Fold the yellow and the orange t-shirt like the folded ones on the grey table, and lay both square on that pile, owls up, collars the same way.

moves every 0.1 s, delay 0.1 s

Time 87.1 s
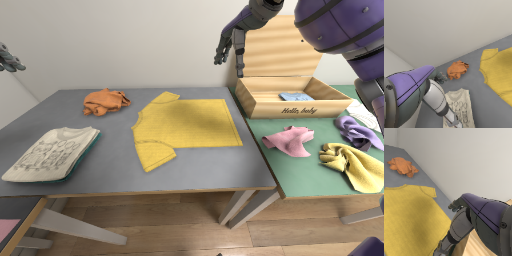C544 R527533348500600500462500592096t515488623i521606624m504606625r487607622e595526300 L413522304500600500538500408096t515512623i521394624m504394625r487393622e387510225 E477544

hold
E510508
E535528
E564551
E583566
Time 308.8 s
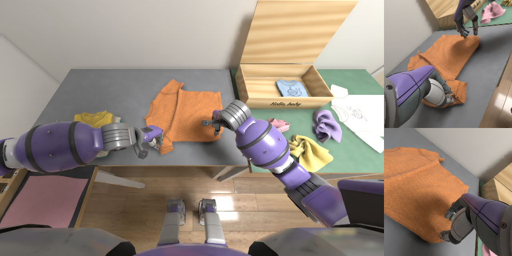C562 R527629315500598479500521598037t515520624i521572626m504573625r487572622e578593249 L464632297501599484453486413000t516462625i521449626m506452626r488453622e386555255 E500562

R500500500494500500500
R500500499496500500500t500501500
R502496498499500500500
R505492496503500500500
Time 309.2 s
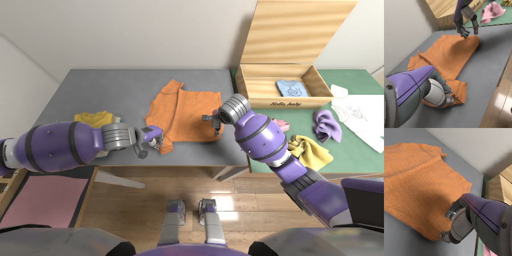C562 R527629315500596472500528596036t515521624i521573625m504573625r488573622e577593251 L464632297501599484453486413000t516462625i521449626m506452626r488453622e386555255 E500562

R507490494505500500500e513497492
R508490494507500500500
R509489495508500500500
R509489495508500500500
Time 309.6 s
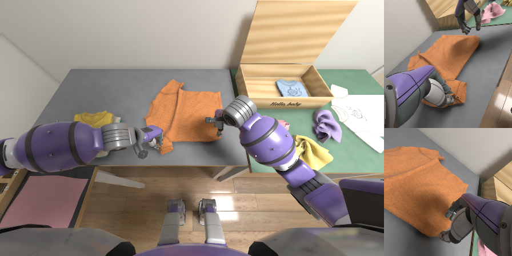C562 R530625313500598478500522598036t515521624i521573625m504573625r488573622e582592248 L464632297501599484453486413000t516462625i521449626m506452626r488453622e386555255 E500562

R508490496508500500500
R508490496509500500500
R507491497508500500500
R506493497507500500500
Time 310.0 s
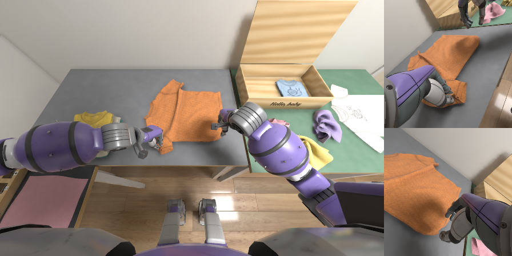C562 R533621312500599490500510599036t515521624i521573625m504573625r488573622e587591242 L464632297501599484453486413000t516462625i521449626m506452626r488453622e386555255 E500562

R504495499506500500500
R503497499505500500500
hold
hold
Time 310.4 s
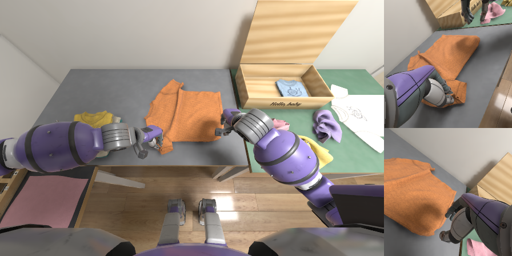C562 R535618311500600499500501600036t515521624i521573625m504573625r488573622e590590238 L464632297501599484453486413000t516462625i521449626m506452626r488453622e386555255 E500562

R500500500
hold
R499499501
R494499505500498500500
R488498509500497500500
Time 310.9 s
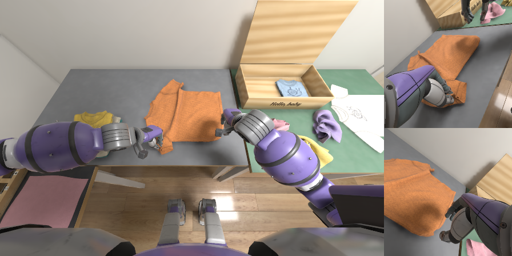C562 R535618312500600500500500600036t515521624i521573625m504573625r488573622e590590238 L464632297501599484453486413000t516462625i521449626m506452626r488453622e386555255 E500562

R482497513501496500500
R478496515501495500500
R476497518500495500500
R473497520500494500500
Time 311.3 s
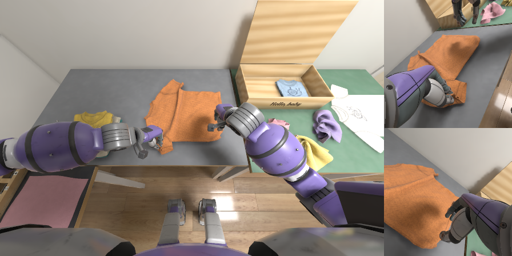C562 R527617317500600500494500600036t515521624i521573625m504573625r488573622e585591244 L464632297501599484453486413000t516462625i521449626m506452626r488453622e386555255 E500562

R471497522500494500500
R469498523500493500500
R467498524500493500500
R466499525500492500500e477495528
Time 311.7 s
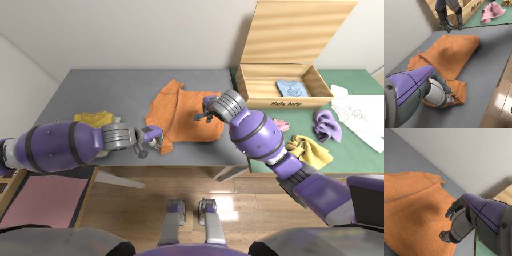C562 R513616327500600500483500599036t515521624i521573625m504573625r488573622e572592258 L464632297501599484453486413000t516462625i521449626m506452626r488453622e386555255 E500562

R466499526501492500500
R465500526501492500500
R462501528500492501500
R460502530500492501500
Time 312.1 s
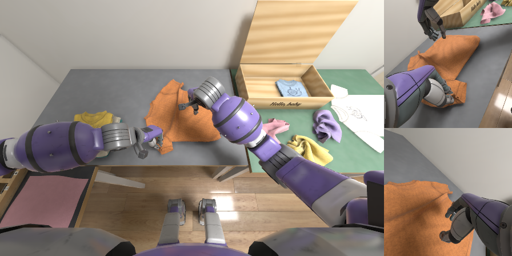C562 R500616337501600500473500596036t515521624i521573625m504573625r488573622e564590266 L464632297501599484453486413000t516462625i521449626m506452626r488453622e386555255 E500562

R459505531500492500500
R458507532501492500500
R461509530501493501500
R463511528501493501500
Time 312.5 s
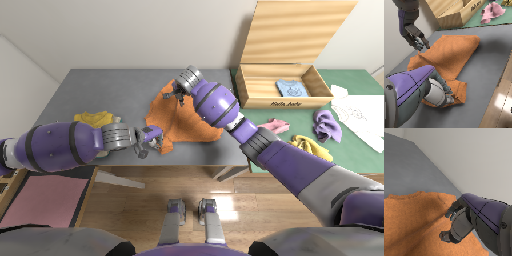C562 R484618350501600500463501593036t515521624i521573625m504573625r488573622e550585277 L464632297501599484453486413000t516462625i521449626m506452626r488453622e386555255 E500562

R467512524501493501500e475477522
R472513520501493500500e482474522
R480514516500494500500e485477518
R484515511500495501500e485482512
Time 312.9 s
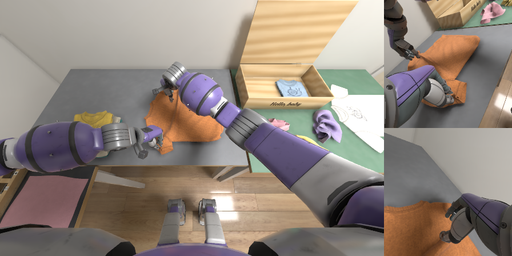C562 R471623359501600500453500588036t515521624i521573625m504573625r488573622e538575286 L464632297501599484453486413000t516462625i521449626m506452626r488453622e386555255 E500562

R489518507500497501500e487487507
R492521505e486490503
R495524503e486492502
R496521502e487493501
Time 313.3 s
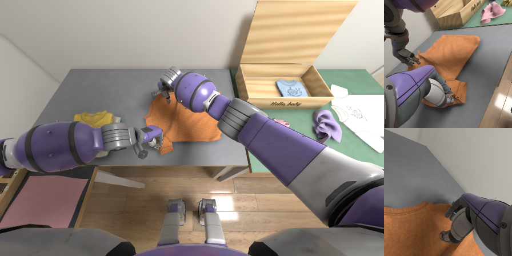C562 R466631362500600499450501587036t515521624i521573625m504573625r488573622e532569290 L464632297501599484453486413000t516462625i521449626m506452626r488453622e386555255 E500562

R498515501e491495500
R499509501e494497500
R500505500e497498500
R500505500e498498500
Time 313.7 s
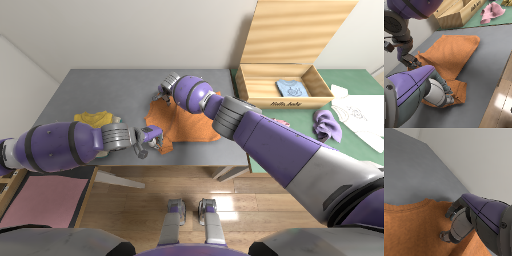C562 R465637363500600500450500587036t515521624i521573625m504573625r488573622e527566290 L464631296501599484453486413000t516462625i521449626m506452626r488453622e386555255 E500562

Re499498500
R500502500500500500500
hold
Ri501500500
hold
R499502499m501500501
R496502499 L499500500
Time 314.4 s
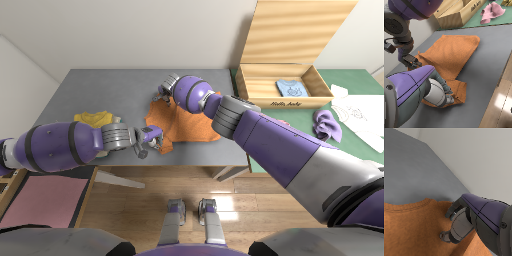C562 R465637363500600500450500587036t515521624i521572625m504572625r488573622e527566290 L464632297501599484453486413000t516462625i521449626m506452626r488453622e386555255 E500562

R494502500 L498500499
R493502500e487492500 L497501499
R492502500e484490499 L497501500
R492502501e481490497 L497500500
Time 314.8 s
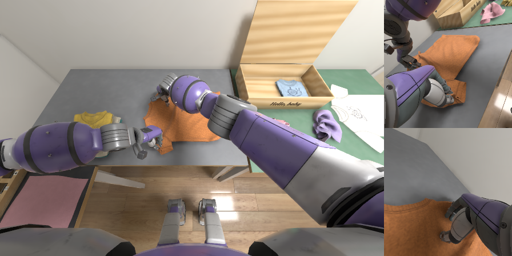C562 R463637363500600500450500587035t515521624i521572625m505571625r488573622e523564290 L463632296501599484453486413000t516462625i521449626m506452626r488453622e386555255 E500562

R491502500e477491495 L497500499
R492502499m499502500
R493502498i499501500 L498500500
R495502498i499501501 L498500500
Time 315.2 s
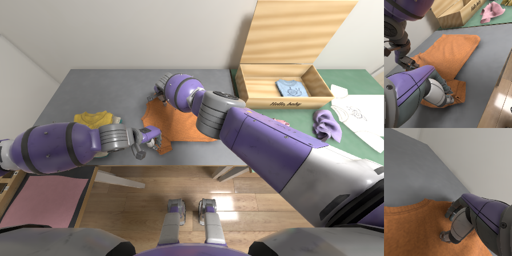C562 R460637363500600500450500587035t515521624i521572625m504572625r488573622e515560289 L462632296501599484453486413000t516462625i521449626m506452626r488453622e385554254 E500562

R498501499
Rt501501501m500501501
Ri500501500
Rt501501500
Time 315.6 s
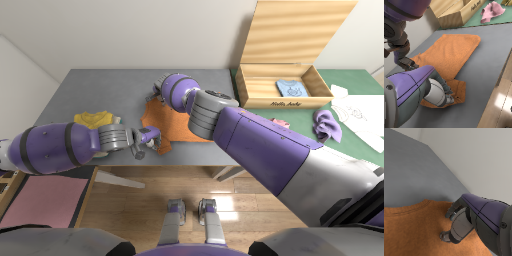C562 R459637363500600500450500587036t515521625i520572626m504573625r488573622e511558288 L462632296501599484453486413000t516462625i521449626m506452626r488453622e385554254 E500562

R500501500t501505500i501497500m500497500r500497500
R500495499t501507498i500496499m500498499r500493500
R501487497t501512498i500493499m500497499
R505482494t501515496i500491498m500496499r500495500e546507517
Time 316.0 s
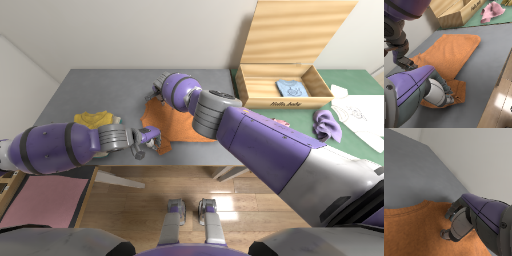C562 R459636363500600500450500587028t516527624i521569625m504571625r488568622e514559288 L462632296501599484453486413000t516462625i521449626m506452626r488453622e385554254 E500562

R507480491t500510498i500494499e541500516
R510483488500502500500t499492502i500504501m500499501r500503500e537500512
R512486486500504500500
R517487485499505500500t499490502
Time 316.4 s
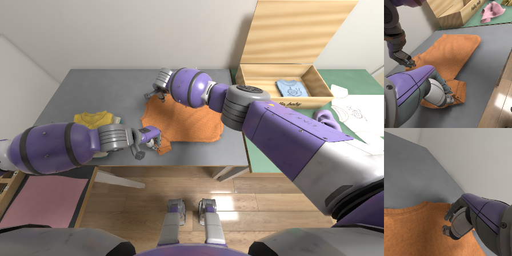C562 R462628359500600501452499588020t515532623i521565625m504568625r488567622e531561294 L462632296501599484453486413000t516462625i521449626m506452626r488453622e385554253 E500562

R516490487
hold
R501499498500500500500
hold
